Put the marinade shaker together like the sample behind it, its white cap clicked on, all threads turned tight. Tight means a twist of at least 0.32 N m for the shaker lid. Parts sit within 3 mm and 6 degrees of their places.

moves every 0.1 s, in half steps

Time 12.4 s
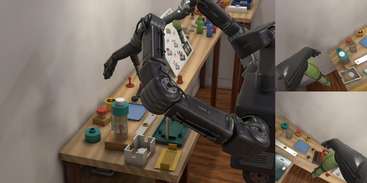C526 R532665714501600499406501533096t515488623i521606624m504606625r487607622l472604602e610666722 L488664616501600501594500467096t515512623i521394624m504394625r487393622l472396602e515644535

R502498496 L502498496
hold
Ri501500500r500489501l500498501
Ri502500500m501500500r500458494l502476507
Ri502500500m502500500r502437467l506446496
Rm502500500r503450448l507439468
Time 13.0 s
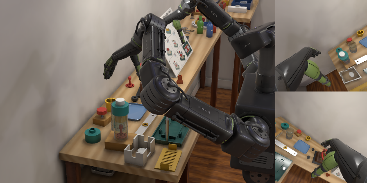C526 R532666713501600499406501533096t515488623i523605624m505606625r488562613l474576609e610666722 L488664616501600500594500467096t515512623i521394624m504394625r487393622l472396602e515644535

Rl505462455
Rl501489465
Rl500500486
Rr500500495l501500495
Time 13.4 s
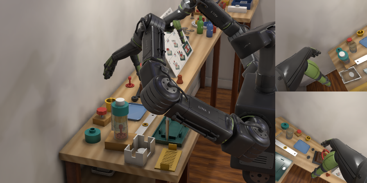C526 R532666714501600499406501533096t515488623i523606624m506606625r490540571l478538564e610666722 L488664616501600500594500467096t515512623i521394624m504394625r487393622l472396602e515644535

Rl501501496 B499497503
Rr500501497l500501497 B496490510
B491481519
B487471529
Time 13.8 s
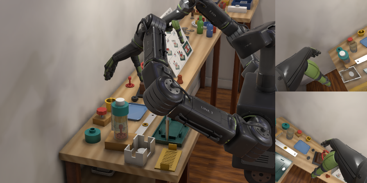C526 R530665713501600500405501531096t515488623i523606624m506606625r490540566l479539560e610666725 L489665614501600501595499470096t515512623i521394624m504394625r487393622l472396602e519644536

B484462538
B482455545
B479449551
B478445555
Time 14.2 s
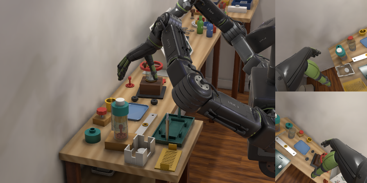C526 R529665718501600500402501518096t515488623i523606624m506606625r490541566l479539560e605666739 L501664615500600501598500482096t515512623i521394624m504394625r487393622l472396602e540644540

B478443558
R500498500 B477442558
B477442558
B478445555
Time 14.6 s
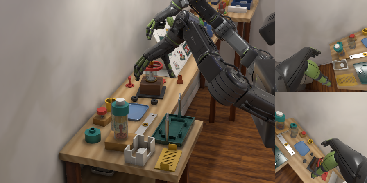C526 R525666724501600499400501500096t515488623i523606624m506606625r490541566l479539560e596666757 L515664617500600501600500500096t515512623i521394624m504394625r487393622l472396602e567644550

B480449552
B482455546
B484462539
B487471530
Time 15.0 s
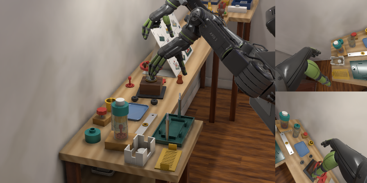C526 R520666728501600499401501486096t515488623i523606624m506606625r490541566l479539560e586666770 L526664621500600500599500514096t515512623i521394624m504394625r487393622l472396602e587644560

B491479521
B495489511
hold
hold
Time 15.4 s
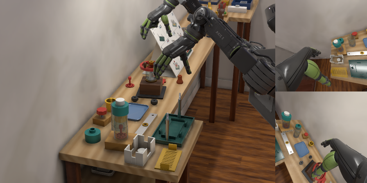C526 R519665729501600500402501482096t515488623i523606624m506606625r490541566l479539560e583666774 L529664622500600501598500518096t515512623i521394624m504394625r487393622l472396602e593644564

hold
hold
hold
R493508487t500505501i500493501m500494500 L507502507506502501500t500496501i500505501m500505500r500505500l500503502
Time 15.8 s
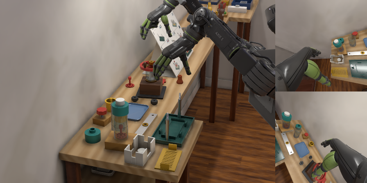C526 R519665728501600500402501482096t515488623i523606624m506606625r490541566l479539560e584666774 L529664621500600501598500518096t515512623i521394624m504394625r487393622l472396602e592644564

R478518461t500512501i500487501m500488500 L510510508516502501500
R461530436t500508501i501493501m500488500 L512518508524504499500i500507501m500505500r500505500l500503502
R449540424t500506500i501496500m500495500 L515522513531506500500t500494500m500505500r500505500l500504502
R444548419 L518524519535506501500t500494501m500501500
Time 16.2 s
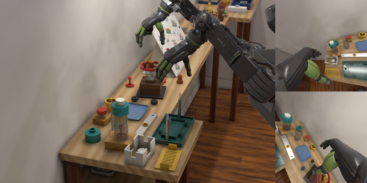C526 R511672717501600500402501482082t515498624i524595626m506594625r490541566l479539560e577666769 L531668625500599517599497515090t515507624i521402626m504400625r488400622l472400605e593649559

R444548421t500510501i500494500m500497500r500500498l500500499 L519524523537506501500t500483502i500507501m500504500r500503500
R447548423t500502500i500498500m500498500r500500499l501500500 L521524523536506499500t500495501i500502500m500502500
R446550421t500510501i499496501m500495500r500500499l500500499 L521526523536506499500t500488501i500506501m500505500
R446550421t500498500i500501500m501500500r500500501l500500501 L519526523537506501500t500508498i500497499m500501500
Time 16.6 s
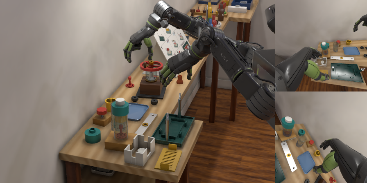C526 R499684700501600500402501482072t515504625i524591626m506592625r490541565l479539559e567667758 L535673631501590543599494509075t515495626i521407626m504404625r488402622l472402606e594659551

R444552421 L518526521537506501500m500499500
R444552421t500495499m500501500 L518526521535506500500t500509499e514546469
R447552423501498504500 L519528523535506500500i500498500m500499500
R450550428 L519526523537506501500t500501500
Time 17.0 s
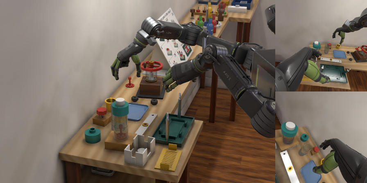C526 R486696683501600500402501482075t515502624i524592626m506592625r490541566l478539560e557670744 L538679637504576565600493503085t515503625i521404625m504403625r488403622l472402606e597670544

R453546436498500502500 L519526525537506501500
R466534451 L517528525536508499500
R480520471 L517528525535508500500
R492508489 L517528527535506501500
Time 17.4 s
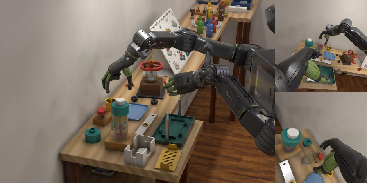C526 R478704672500600500402500482076t515501624i524592626m506592625r490541566l478539560e552673733 L542684642507556583600493496085t515503624i521403626m504403625r488403622l472402606e600682539

R499504494 L520528529537506501500
R500500498 L518528529536506499500
L517530527536506499500
L517530525535506501500
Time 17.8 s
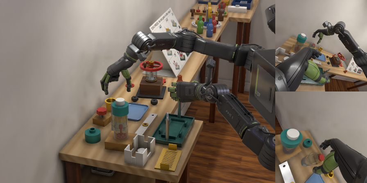C526 R478705671500600500402500482076t515501624i524592626m506592625r490541566l478539560e552673732 L545690649511532594599495490085t515503624i521403626m504403625r488403622l472402606e602695538

L517528527535506501500e507558507
L518526529535506500500e504556511
L515524528531506500500
L512518520522504500500
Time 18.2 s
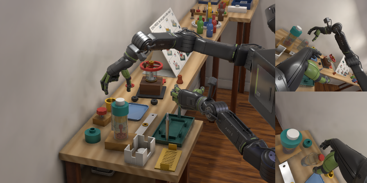C526 R478705671500600500402500482076t515501624i524592626m506592625r490541566l478539560e552673732 L548694654515510598599498485085t515503624i521403626m504403625r488403622l472402606e604708540

L509512513516502499500
L507504507
hold
hold
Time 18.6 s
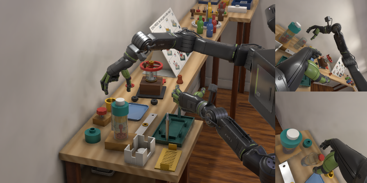C526 R478705671500600500402500482076t515501624i524592626m506592625r490541566l478539560e552673732 L550696656516500599599500484085t515503624i521403626m504403625r488403622l472402606e604713541

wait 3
R504496499
hold
R504496499 L504496501
hold
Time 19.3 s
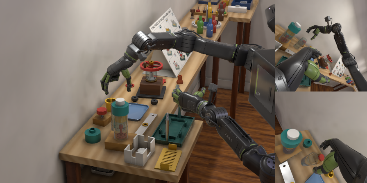C526 R478705671500600500402500482076t515501624i524592626m506592625r490541566l478539560e552673732 L550696656516500599599500484085t515503624i521403626m504403625r488403622l472402606e604713541

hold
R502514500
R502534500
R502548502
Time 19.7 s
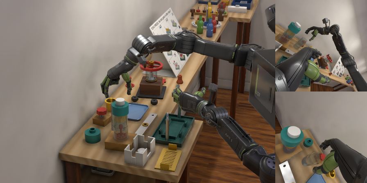C526 R478710671500600500402500482076t515501624i524592626m506592625r490541566l478539560e552675733 L550696656516500599599500484085t515503624i521403626m504403625r488403622l472402606e604713541

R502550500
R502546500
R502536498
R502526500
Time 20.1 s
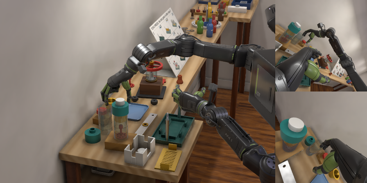C526 R478717670499600499402498482075t515501624i524592626m506591624r490541566l478539560e552679734 L550696656516501599599500484085t515503624i521403626m504403625r488403622l472402606e604713541

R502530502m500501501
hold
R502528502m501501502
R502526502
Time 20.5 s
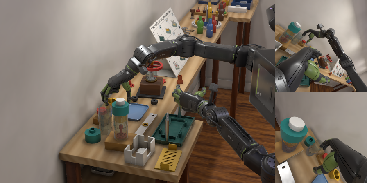C526 R477718670496600499402496482075t515501624i524592626m506591623r490541566l478539560e552680735 L550696656516501599599500484085t515503624i521403626m504403625r488403622l472402606e604713541

Rm501502503
R504524501m501503503
R504510501
R502494502m501503504
R502478502m501503503
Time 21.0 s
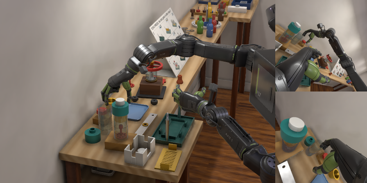C526 R478717671498600500402498482075t515501624i524592626m506592626r490541566l478539560e552679734 L550696656516500599599500484085t515503624i521403626m504403625r488403622l472402606e604713541

R498466498499502494500
R486462490497508496500m500500499
R472470483496514499500m499498498
R459482477494518499500
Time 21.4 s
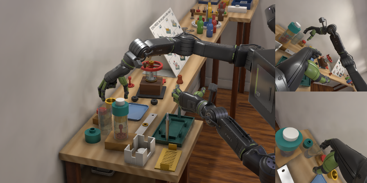C526 R474711669500600498401500487076t515501624i524592626m507593626r490541566l478539560e550676728 L550696656516501599599500484085t515503624i521403626m504403625r488403622l472402606e604713541

R455492476492518500500
R466496480494514501500
R480496490496508503500
R491496498498506502500
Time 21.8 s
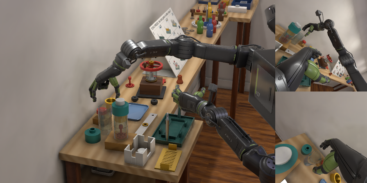C526 R466711664500600494400500498076t515501624i524592626m506592625r490541566l478539560e549675718 L550696656516500599599499484085t515503624i521403626m504403625r488403622l472402606e604713541

R496496501
hold
R500498500
hold
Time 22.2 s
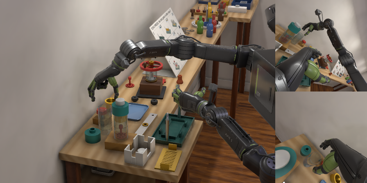C526 R465710664500600493400500499076t515501624i524592626m506592625r490541566l478539560e549675716 L550696656516500599599500484085t515503624i521403626m504403625r488403622l472402606e604713541

R502498500
hold
hold
R504516501
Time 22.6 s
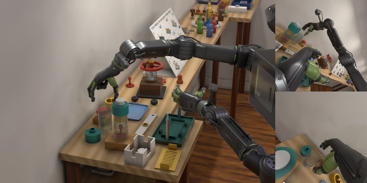C526 R465711664500600493400499499076t515501624i524592626m506592625r490541566l478539560e549675716 L550696656516500599599500484085t515503624i521403626m504403625r488403622l472402606e604713541

R504534499
R502540502
R502536502
R504530501
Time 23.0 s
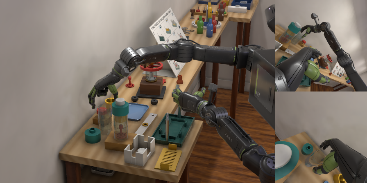C526 R465719664500600493400500499076t515501624i524592626m506592625r490541566l478539560e548679718 L550696656516500599599500484085t515503624i521403626m504403625r488403622l472402606e604713541

R504522501
R502510502
hold
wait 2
Rt500506500i500496500m500495500
